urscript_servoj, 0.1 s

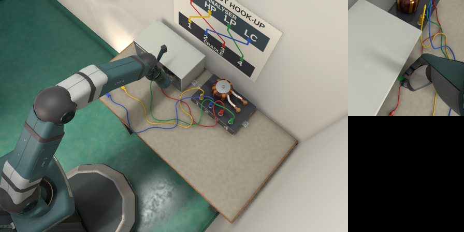R joints -16 44 83 40 103, 673 203 49, 15 65 -74, 18 -76 -63, 0, tips 12 38 124, 16 59 126, 7 45 63. Torso joints 555. Camera 428 -318 1087, 18 30 -94, 84 -54 -2
servoj([-0.2738, 0.7700, 1.4435, 0.6904, 1.7976])
rq_move(255)
set_thumb([0.012, 0.038, 0.124])
set_index([0.016, 0.059, 0.126])
set_middle([0.007, 0.045, 0.063])
set_torso([0.555])

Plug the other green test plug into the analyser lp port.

servoj([-0.2799, 0.7896, 1.4041, 0.6960, 1.7961])
set_thumb([0.019, 0.067, 0.110])
set_index([0.023, 0.024, 0.108])
